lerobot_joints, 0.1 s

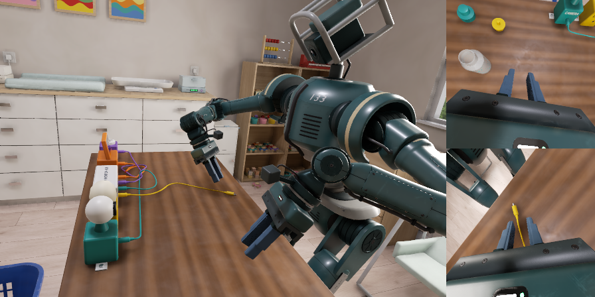R joints 60 50 -72 113 -76 87 -81, 323 -131 63, -42 36 -83, 65 76 0, 26. L joints -8 73 10 134 -117 72 28, 411 327 136, 56 -12 -82, -22 -98 0, 26. Torso joints 355. Base. Camera 641 738 476, -33 -89 -32, -94 32 9
{"right_j1.pos": 60.4, "right_j2.pos": 49.9, "right_j3.pos": -71.6, "right_j4.pos": 112.5, "right_j5.pos": -76.1, "right_j6.pos": 86.8, "right_j7.pos": -80.7, "right_grip.pos": 24, "left_j1.pos": -7.9, "left_j2.pos": 73.0, "left_j3.pos": 10.5, "left_j4.pos": 134.1, "left_j5.pos": -117.1, "left_j6.pos": 72.0, "left_j7.pos": 28.4, "left_grip.pos": 24, "t1.pos": 355.2, "forward.pos": 0.0, "left.pos": 0.0, "turn_left.pos": 0.0}

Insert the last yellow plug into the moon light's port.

{"right_j1.pos": 60.4, "right_j2.pos": 49.3, "right_j3.pos": -72.2, "right_j4.pos": 113.2, "right_j5.pos": -76.2, "right_j6.pos": 88.7, "right_j7.pos": -83.8, "right_grip.pos": 24, "left_j1.pos": -7.8, "left_j2.pos": 73.1, "left_j3.pos": 10.4, "left_j4.pos": 134.1, "left_j5.pos": -117.1, "left_j6.pos": 72.0, "left_j7.pos": 28.4, "left_grip.pos": 24, "t1.pos": 355.2, "forward.pos": 0.0, "left.pos": 0.0, "turn_left.pos": 0.0}
